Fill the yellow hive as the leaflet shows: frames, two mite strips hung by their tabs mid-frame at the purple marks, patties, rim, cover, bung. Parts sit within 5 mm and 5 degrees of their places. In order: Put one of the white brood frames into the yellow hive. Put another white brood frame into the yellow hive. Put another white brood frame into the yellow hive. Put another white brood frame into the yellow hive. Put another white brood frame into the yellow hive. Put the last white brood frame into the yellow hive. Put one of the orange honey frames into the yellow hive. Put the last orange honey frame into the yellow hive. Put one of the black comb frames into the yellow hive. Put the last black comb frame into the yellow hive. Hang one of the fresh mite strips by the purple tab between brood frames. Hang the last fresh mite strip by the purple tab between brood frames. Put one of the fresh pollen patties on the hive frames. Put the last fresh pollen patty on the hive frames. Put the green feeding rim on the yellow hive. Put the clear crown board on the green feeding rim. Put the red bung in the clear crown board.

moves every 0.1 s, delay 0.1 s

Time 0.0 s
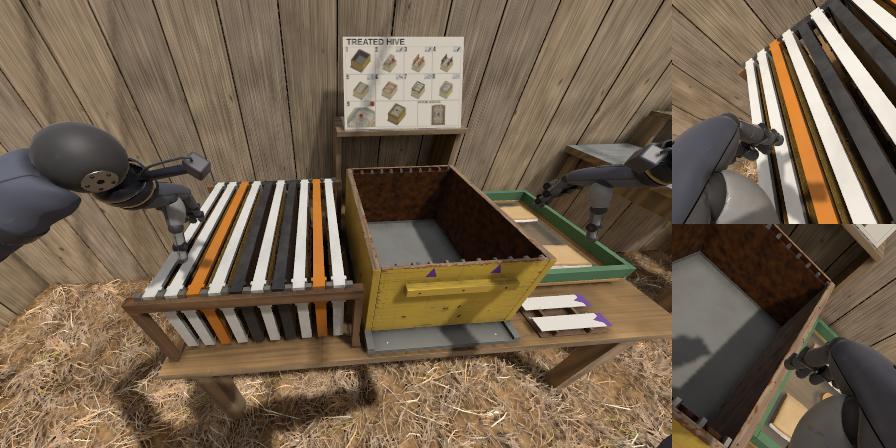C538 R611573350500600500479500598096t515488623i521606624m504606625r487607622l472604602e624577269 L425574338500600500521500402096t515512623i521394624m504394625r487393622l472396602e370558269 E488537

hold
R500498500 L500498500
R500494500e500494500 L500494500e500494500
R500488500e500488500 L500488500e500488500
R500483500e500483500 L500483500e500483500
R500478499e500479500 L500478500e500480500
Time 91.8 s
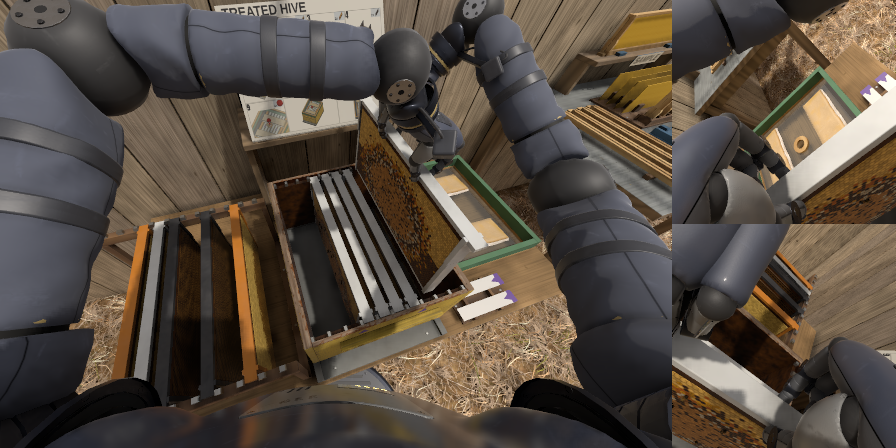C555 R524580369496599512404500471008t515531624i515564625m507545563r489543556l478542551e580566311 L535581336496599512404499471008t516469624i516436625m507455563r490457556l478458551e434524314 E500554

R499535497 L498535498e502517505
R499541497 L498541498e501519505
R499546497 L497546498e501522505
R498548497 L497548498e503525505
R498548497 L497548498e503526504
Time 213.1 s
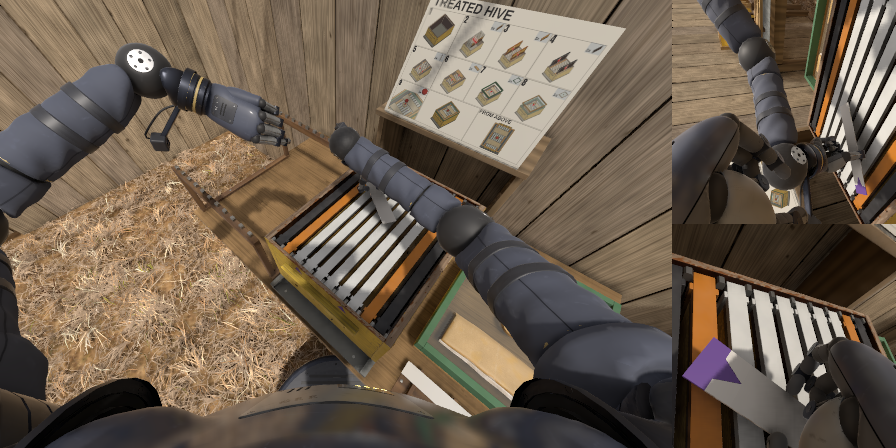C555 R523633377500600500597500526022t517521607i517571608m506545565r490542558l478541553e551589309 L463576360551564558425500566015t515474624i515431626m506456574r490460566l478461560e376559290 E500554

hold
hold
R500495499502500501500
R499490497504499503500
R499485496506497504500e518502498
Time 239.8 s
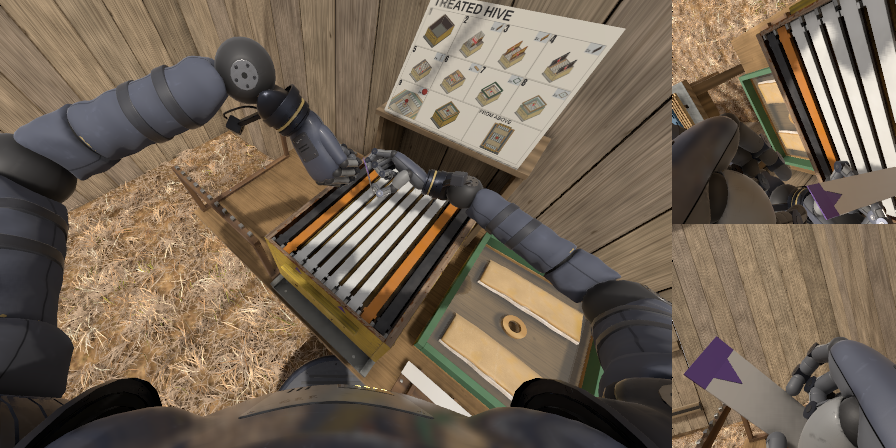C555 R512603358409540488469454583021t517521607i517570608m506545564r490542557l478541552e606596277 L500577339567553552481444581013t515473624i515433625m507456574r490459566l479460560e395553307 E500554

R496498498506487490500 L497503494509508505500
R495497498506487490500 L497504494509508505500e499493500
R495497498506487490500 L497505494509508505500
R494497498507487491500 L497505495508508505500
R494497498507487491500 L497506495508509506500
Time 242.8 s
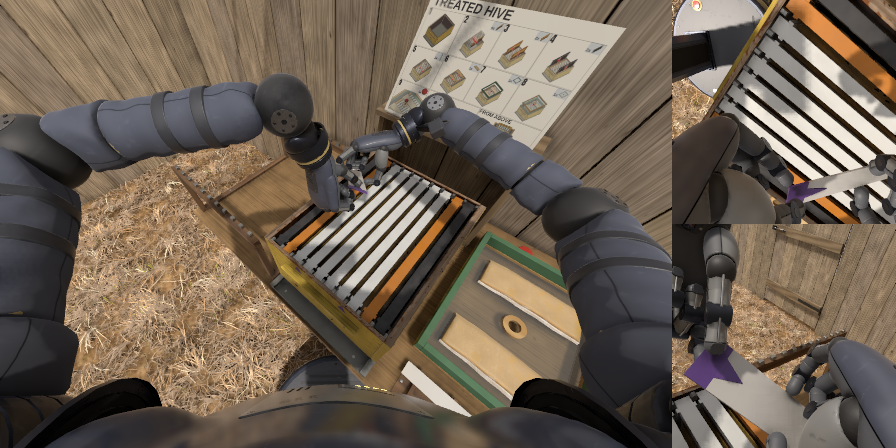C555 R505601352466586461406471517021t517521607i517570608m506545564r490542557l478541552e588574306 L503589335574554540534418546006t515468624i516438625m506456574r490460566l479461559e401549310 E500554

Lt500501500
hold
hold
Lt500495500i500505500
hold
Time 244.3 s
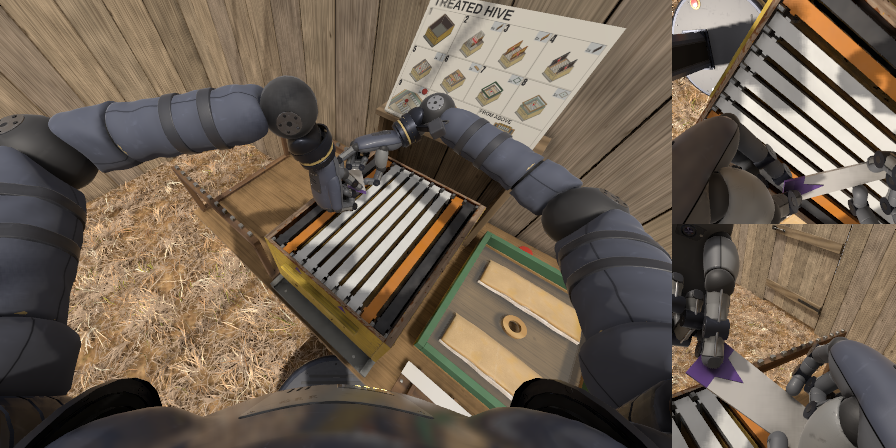C555 R505601352466586461406471517021t517522607i517571608m506545564r490542557l478541552e588574306 L504590335574554540534418546000t516459624i517448625m506456572r491460563l479461557e403549311 E500554

Rt499500500i500499500 Lm500500497l500500498
Rt500498500i500502500 Lm500500497r500500497l500500498
Rt499497500i499503500 Lm500500497l500500498
Rt499496500i499505500 Lm500500497r499499497l500499498
Rt499493503i499508502m500499503r500500502l500500502
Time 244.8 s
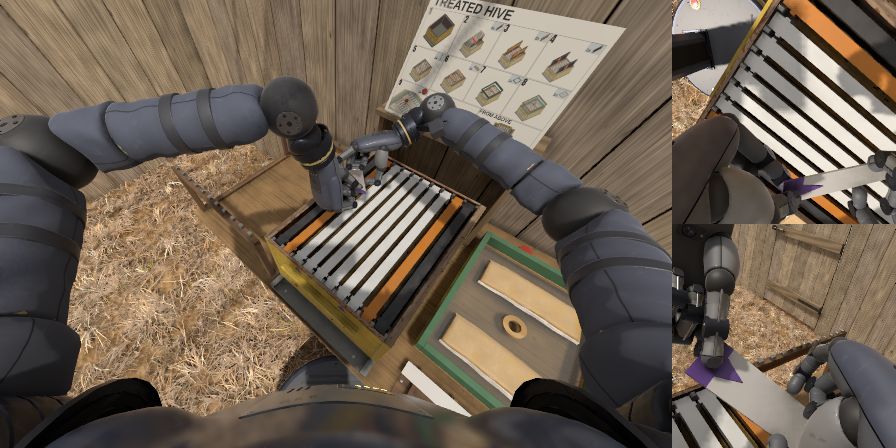C555 R505601352466586461406471517024t516519607i516573609m506545564r490542557l478541552e589574306 L504590335574554540534418546000t515459624i517448625m507456567r491460559l479460554e403549311 E500554

Rt499489511i499513511m500499506 Lm500500497l500499498
Rt499491511i499510510m500499507r501497504l501498503 Lr500499499
Rm500500506r500498504l501498503
Rt499498502i500500501r500498504l500500503
R501497501t500499500m500500502r500500502l500500503 Lm500499499r500499499l500499499
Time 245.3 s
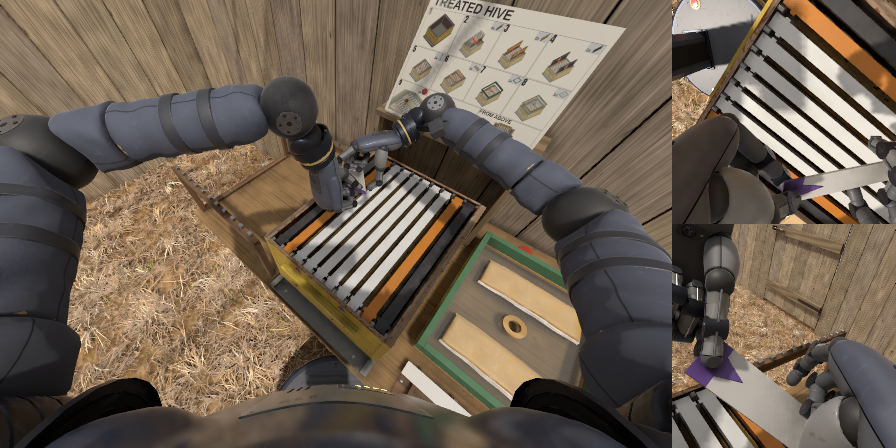C555 R505601352466586461406471517042t515508618i515587619m506543572r490540562l479539556e588574306 L504590335574554540534418546000t515459624i517448625m507456564r490458557l478459551e403549311 E500554

R503491504r500500502
R505484507m500500501r500500502
R508478510r500500502
R511475510500501500500l500500501
R513476509499503501500 L500499501499499499500
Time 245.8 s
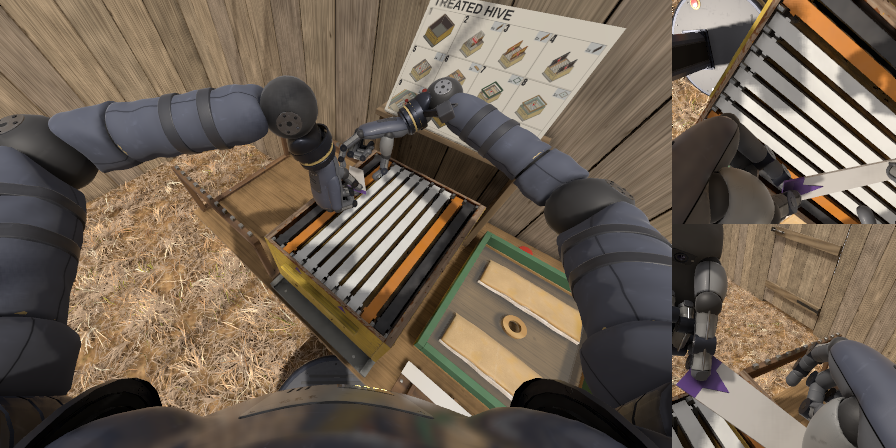C555 R508593356466586461406471517043t515507618i515586619m506543574r490540566l478540559e588571307 L504590335574554540534418546000t515459624i517448625m507455563r490458556l478458551e403549311 E500554

R514484504497506503500 L501499502498497498500
R514495497495510504500 L501499503496496498500
R514504492494513505500 L502498504496496498500
R515506490494514506500 L502498504496495497500
R515506489494514507500 L502498504495495497500
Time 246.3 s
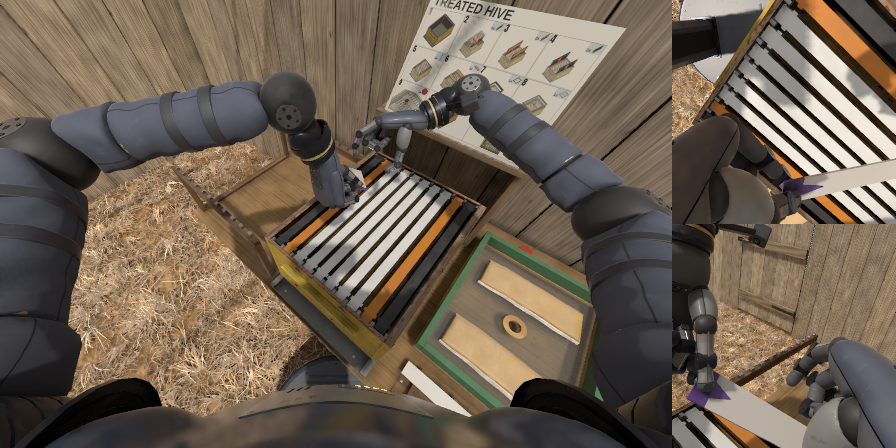C555 R514589356455580462412467534043t515507618i515586619m506543574r490540566l478540560e596570302 L504589337574553542528420552000t515459624i517448625m507455563r490458556l478458551e403550311 E500554

R514507489494514507500 L501498504495495497500
R514508489493514507500 L501498504495495497500
R514507489493514507500 L501498505495494497500
R514507489494515506500 L501498505495494497500
R514507489494515506500 L501498504496495497500
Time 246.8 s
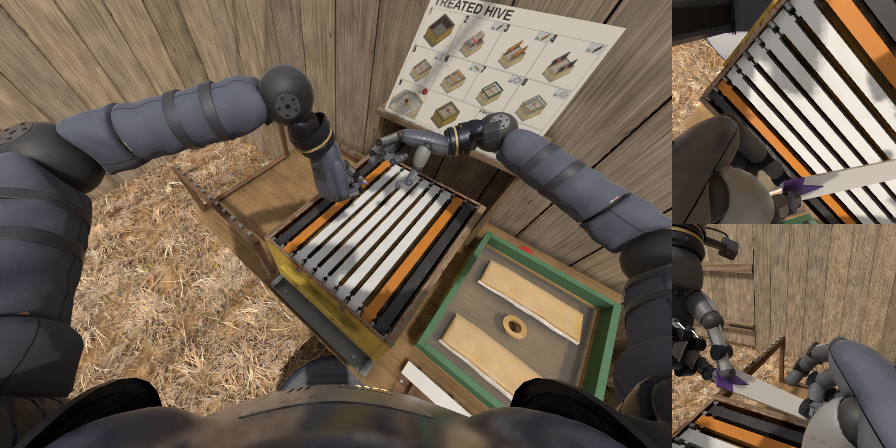C555 R521592350436569467429463560043t515507618i515586619m506543574r490540566l478540560e610576288 L505588340572553544518424563000t515459624i517448625m507455563r490458556l478458551e403552311 E500554

R515507489493514507500 L501498504496495497500
R514507489493514507500 L501497504495495497500
R513507489493514506500 L501497505495495497500
R513507490494514506500 L501498505495494497500
R511507491494514507500 L501498505495494497500
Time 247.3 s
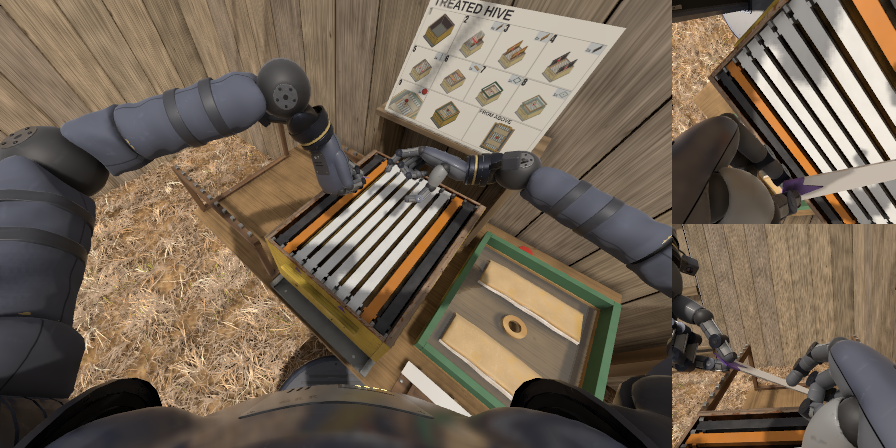C555 R528595345421558479453464581043t515507618i515586619m506543574r490540566l478540560e621576271 L505587342571554546508429570000t515459624i517448625m507455563r490458556l478458551e403553311 E500554

R509508491493514507500 L502498505494494497500
R508508493493514506500 L502498506494493496500
R507509494494515506500 L502498506494493496500e500500500
R505508496494515507500 L501498506494493496500
R504508497494514507500 L501497507493492496500
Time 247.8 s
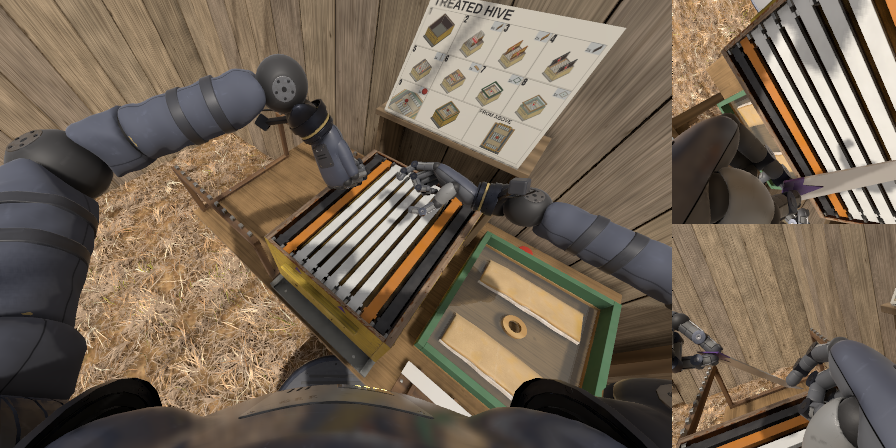C555 R533599342411546496481471594043t515507618i515586619m506543574r490540566l478540560e626574259 L506586345568554549494437578000t515459624i517448625m507455563r490458556l478458551e403554311 E500554

R502509498494514506500 L502498507493492496500
R501510499493514506500 L502498507493492495500
R499510500493514507500 L502498507492491495500
R497510501494514507500 L502498508492491495500
R496510502494515506500e493520492 L503498508491491495500
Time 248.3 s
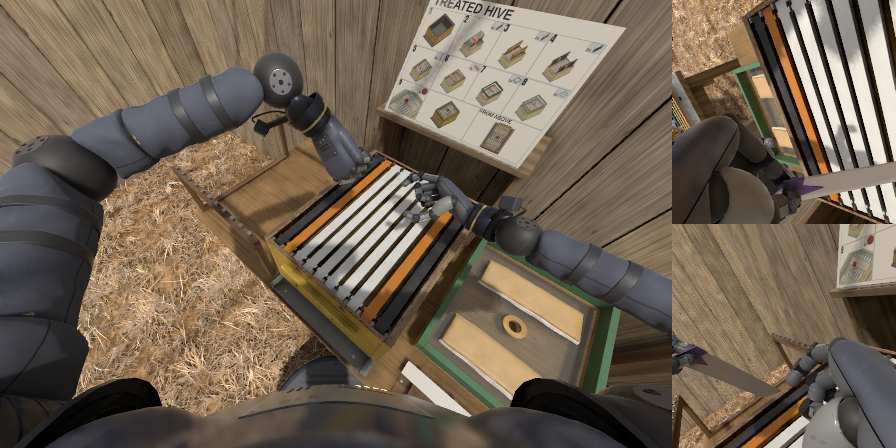C555 R534604342408535515510482598043t515507618i515586619m506543574r490540566l478540560e627578252 L507585349565556552476450583000t515459624i517448625m507455563r490458556l478458551e404556311 E500554

R496510503494515506500 L503498508491490495500
R495510503493514506500 L502498509492490495500
R494510504493514506500 L502498509491490494500
R494510504494515507500 L502498509491490494500
R494510504494515507500 L502498508492490494500
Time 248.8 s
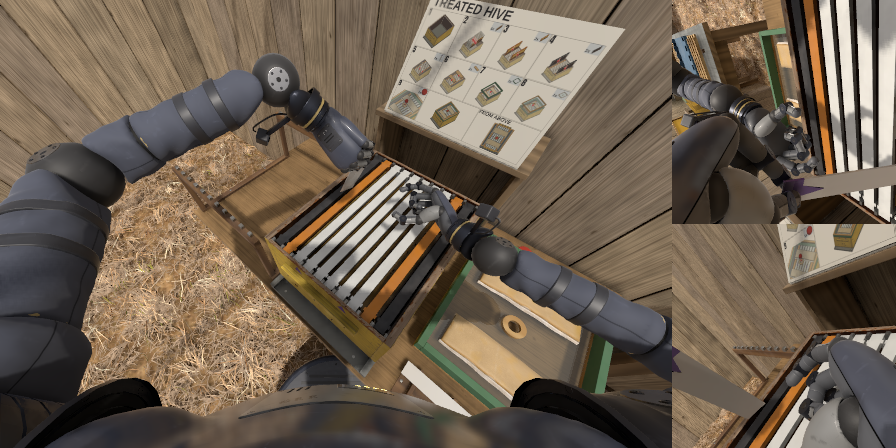C555 R531609345411528536537497593043t515507618i515586619m506543574r490540566l478540560e622590249 L508584354561559553457468584000t515459624i517448625m507455563r490458556l478458551e404559311 E500554

R494510504494514506500 L503498508492490495500
R494510504494514506500 L503498509491490495500
R494510504493515506500 L503498509491491494500
R493509504493515506500e472532498 L502498509491490494500e500501500
R493509504494514506500e469533496 L502498508491490495500
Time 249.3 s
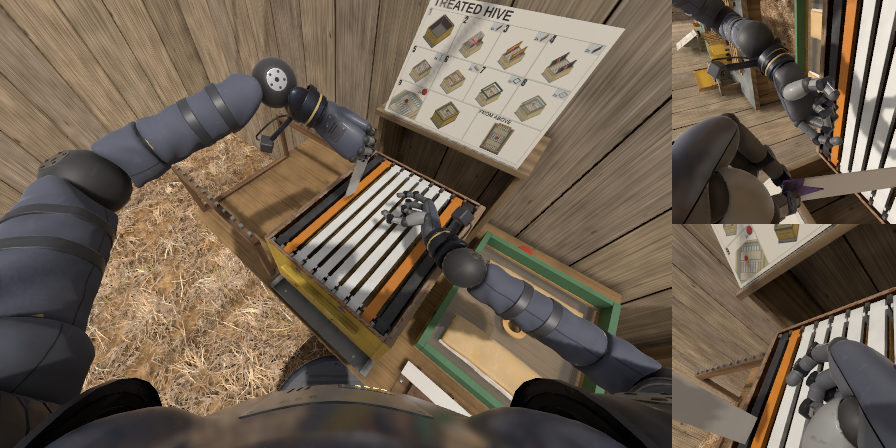C555 R529615348421524556560513579043t515507618i515586619m506543574r490540566l478540560e612605248 L510583359557561554440487579000t515459624i517448625m507455563r490458556l478458551e405562311 E500554

R493509504494513506500 L501497508492491495500
R495508503495511505500 L502498507494493496500
R497505502497508503500 L501499505496495497500
R498503501498505502500 L501499502498497498500
R499501501
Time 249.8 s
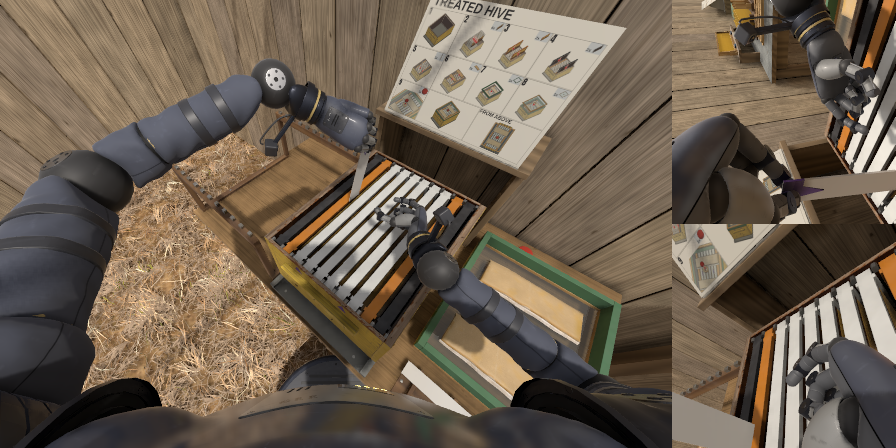C555 R526618350431523569573525564043t515507618i515586619m506543574r490540566l478540560e598617246 L511582363554564554429501570000t515459624i517448625m507455563r490458556l478458551e406562311 E500554

R500500500500500500500
hold
hold
hold
Rt501501500 L500500500499500500500
Rt515508502i501509500m500500506r500500501
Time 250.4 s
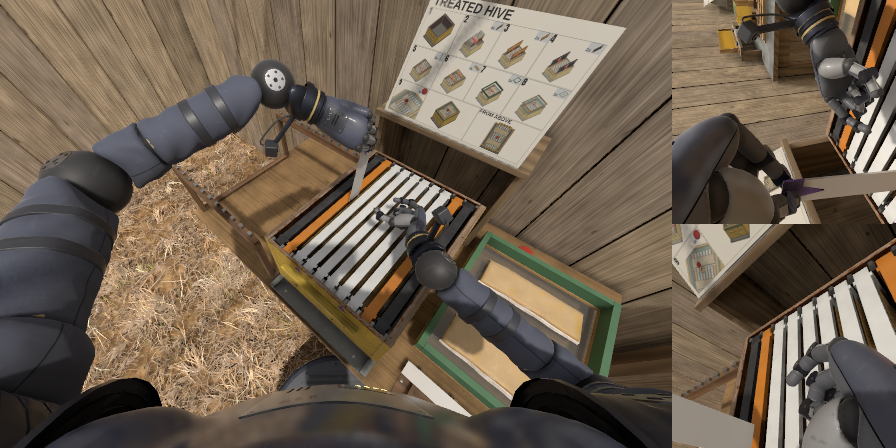C555 R526618350432523569573525564043t515507618i515586619m506543574r490540566l478540560e597618246 L511582363554564554429501570000t515459624i517448625m507455563r490458556l478458551e405562311 E500554

Rt542527498i503528497m499511531r500500516l501499506 L500500500t504481492
Rt553548485i506545486m497554550r496526548l497506527
Rt540564468i508543479m498597527r493578546l487541543
Rt506566461i509525483m500594491r493597513l478574522
Rt485549468i506510491r497570485l485569498
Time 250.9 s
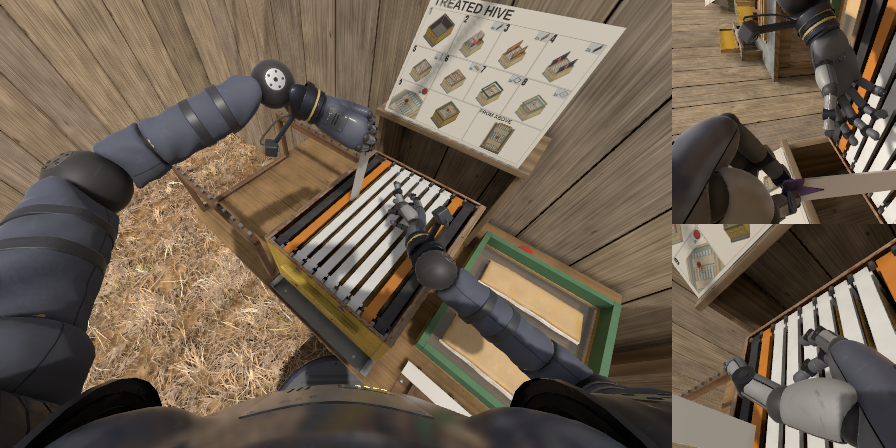C555 R526618350431523569573525564048t577566597i522637603m503621624r484593622l466562602e597618246 L511582363554564554429502570000t515459624i517448625m507455563r490458556l478458551e406562311 E500554

Rt488522485m501511492l496536486
Rt491504500i497491509m500491507r500509492l501513490 Lt504482492i504518491
Rt494487511i491462526m499453521r501482511l502499501 Lt504483492i504517491
Rt485473514i491429528m500412500r504429513l507462514 Lt504482492i504518492
Rt476461507i496422514m502414466r507405479l515427497 Lt504483492i504517493
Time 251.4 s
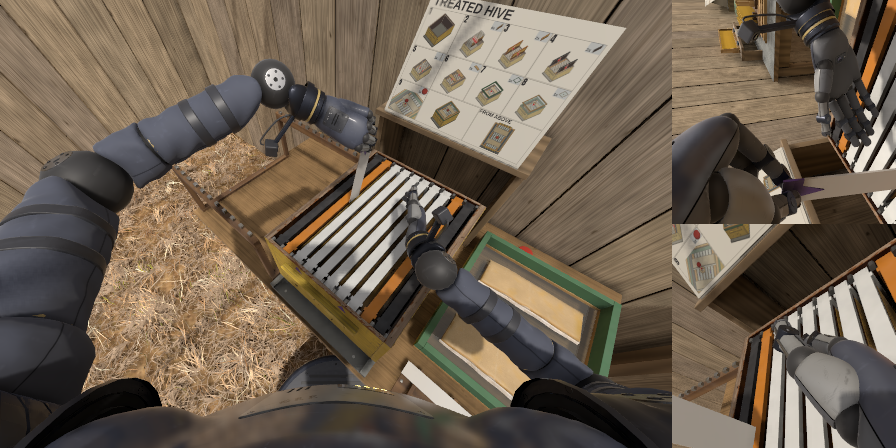C555 R526618350432523569573525564008t557592584i520617619m504615624r483626612l461615593e597618246 L511582363554564554429502570000t515459623i517448625m507455563r490458556l478458551e406562311 E500554

Rt468461496i499448501m502449454r506430452l515432467 Li504517492
Rt478473492i500480497r503475456l504465458
Ri500495499l505493474
Rt495495497i501496499m500499494r500500493l503500492 Li504516492
R499500501t497498498i500496499m500500495l501500498
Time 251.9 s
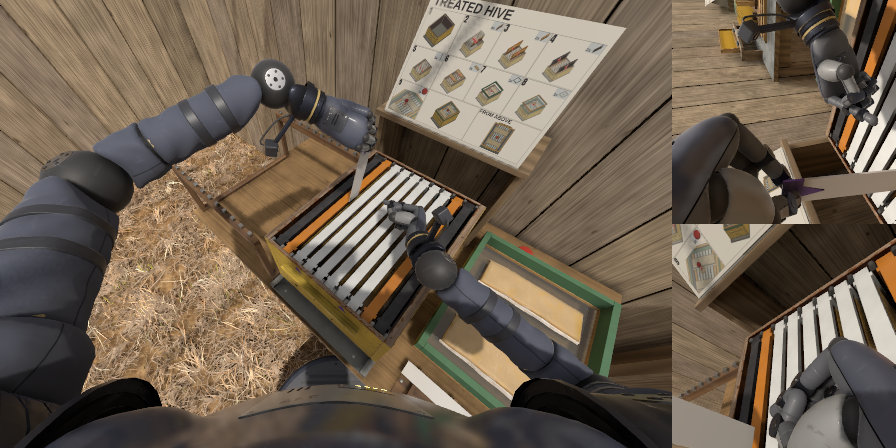C555 R526618350432523569573525564000t524547582i517552626m506543579r490540568l477539561e597618246 L511582363554564554429502570000t515459623i517449625m507455563r490458556l478458551e406562311 E500554

R496500503t497498499 L500501500499499499500i504517492
R491500507t499499499i500498499 L500502500498499498500t504482492
R485501511t499499499 L499504501496499495500
R481502514 L499505502494498494500i504518492
R479502516i500499500e480507518 L499505502493498493500t504482493
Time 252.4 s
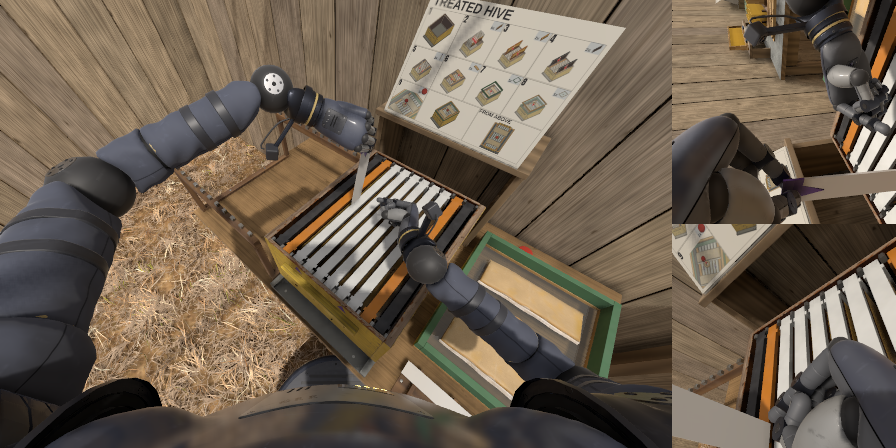C555 R521619353432522569573525564000t521544581i517548624m506544575r490540566l477539560e593620250 L511583363557564552428508569000t515459623i517448625m507455563r490458556l478458551e405565311 E500554

R479502516i500498500e481505519 L500505501493498493500
R483502512i500499500 L501504500495498494500
R489501508i500501500 L500503500497499496500
R495500504
R498500501 L500500500499500500500
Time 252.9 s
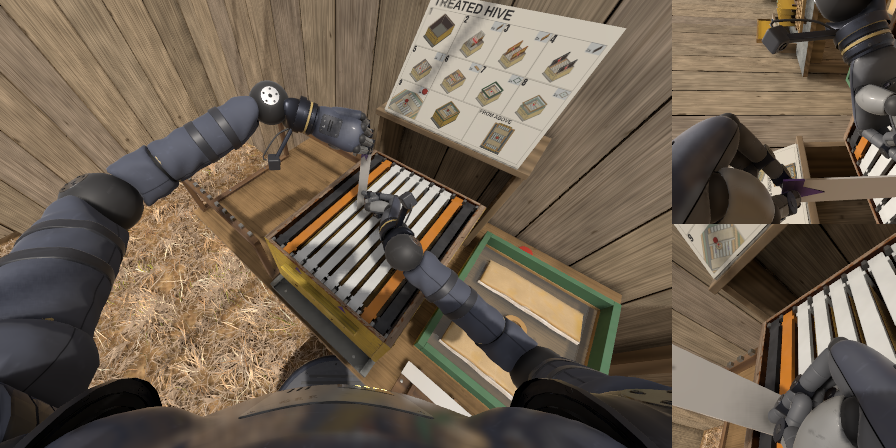C555 R513620360432522569573525564000t521544580i517546624m506544575r490540566l477539560e583623257 L511586363562563547427522565000t515459623i517448625m507455563r490458556l478458551e405571309 E500554

Ri500502501
Ri500502501
hold
hold
L500505499
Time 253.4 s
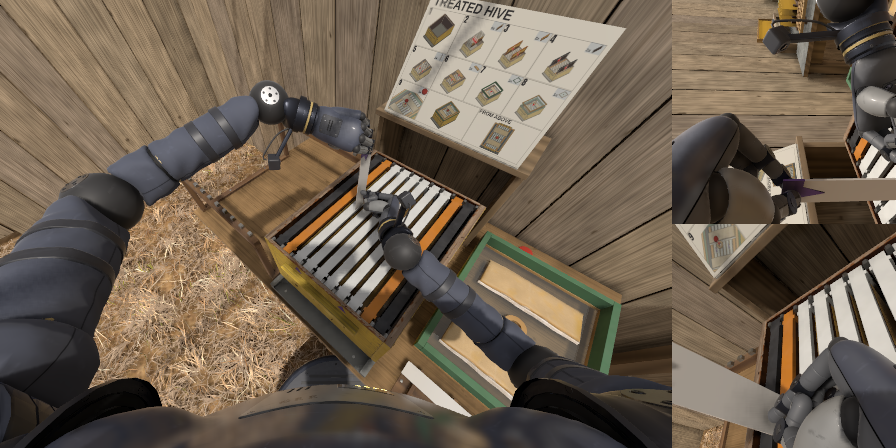C555 R513620360432523569573525564000t521544580i518547624m506544575r490540566l477539560e583623258 L511586363561563547427522565000t515459623i517448625m507455563r490458556l478458551e405571309 E500554

L500511499
L500517500
L500521500
R501500499 L500529500e501513496
R502500498 L500537500e502516495
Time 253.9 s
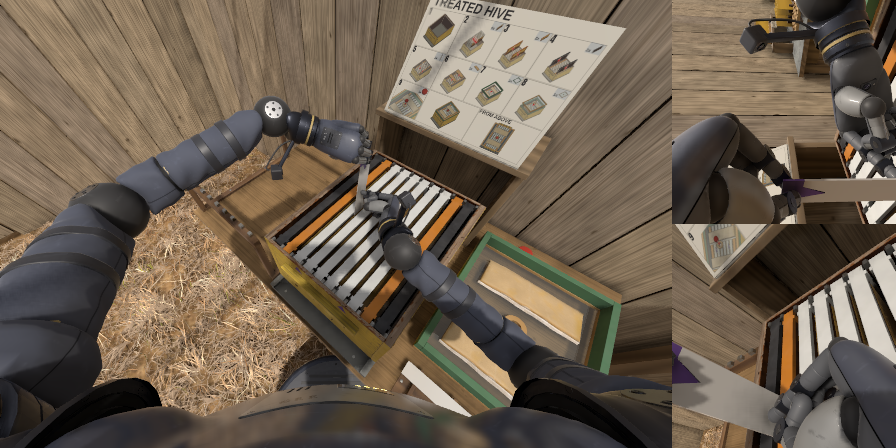C555 R513620360432523569573525564000t521544580i518547624m506544575r490540566l477539560e583623258 L511594363561563547427522565000t515459623i517448625m507455563r490458556l478458551e405575308 E500554

R503500498 L500542500e504521493
R503500498 L500543499e505522493
L500533499
R501500499 L500520500
L500508500
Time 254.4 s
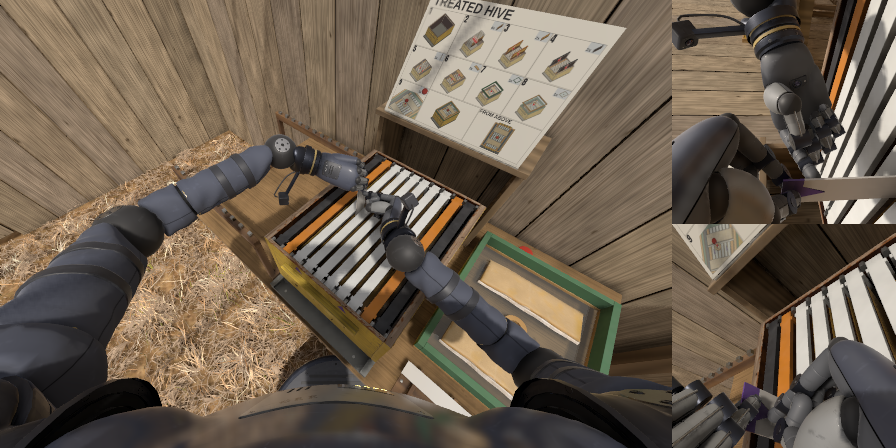C555 R514620359432523569573525564000t521544580i518547624m506544575r490540566l477539560e584623257 L511614363562563547427522565000t515459623i517448625m507455563r490458556l478458551e407585305 E500554

hold
hold
hold
R500502503
R499503506
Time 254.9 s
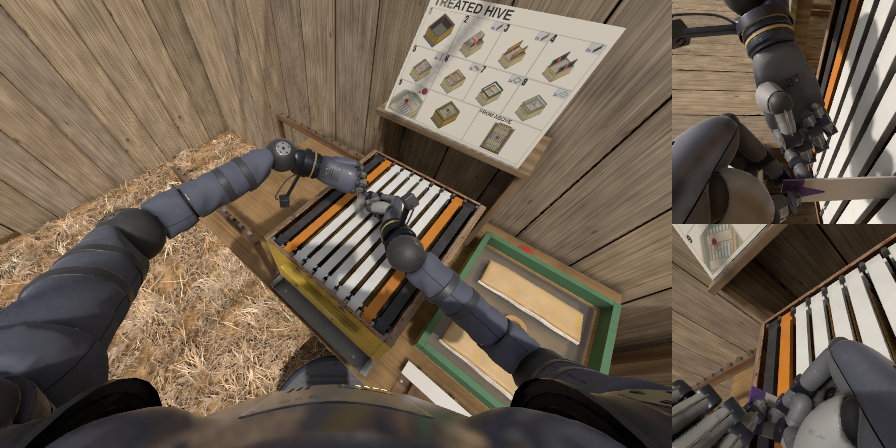C555 R514620359431523569573525564000t521544580i518547624m506544575r490540566l477539560e584623257 L511615363561563547427522565000t515459623i517448625m507455563r490458556l478458551e408586305 E500554

R497502507
R496501505
R495500504i499501500
R495499504 L501500499
R495499504i499502501
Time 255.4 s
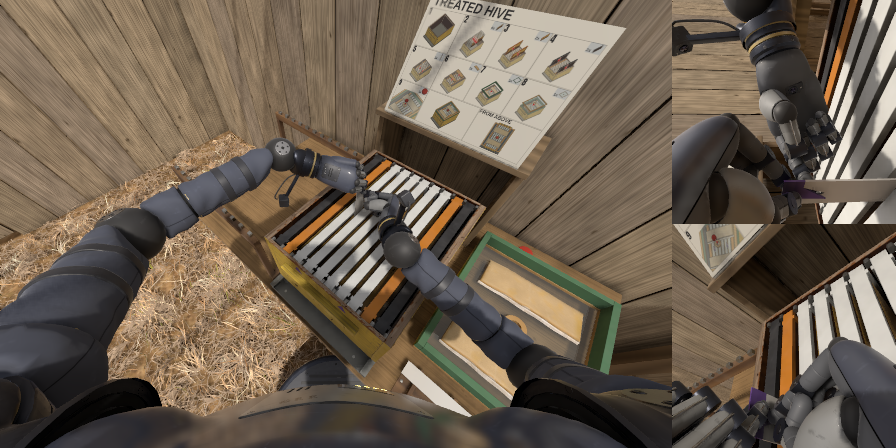C555 R513621362432523569573525563000t521544580i517546624m506544575r490540566l477539560e582624258 L510615363561563547427522565000t515460624i517449625m507455563r490458556l478458551e408586305 E500554

R495499503
Ri499503501
Ri499503501 L502500497
hold
Ri499504501
hold
R497499502 Lt505480492
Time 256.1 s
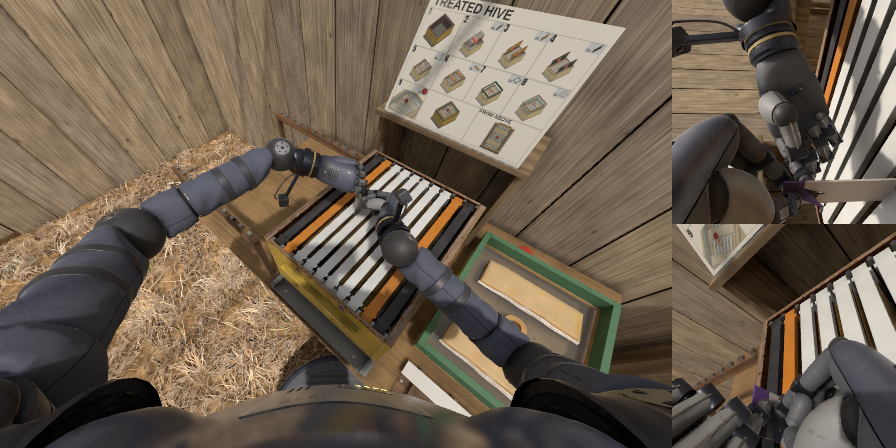C555 R512621363432523569573525563000t521544580i517547624m506544575r490540566l477539560e581624259 L510615364561563548427522565000t515460624i517450624m507455563r490458556l478458551e408586305 E500554

hold
R497498502i499505502
R496498503
hold
R498499502
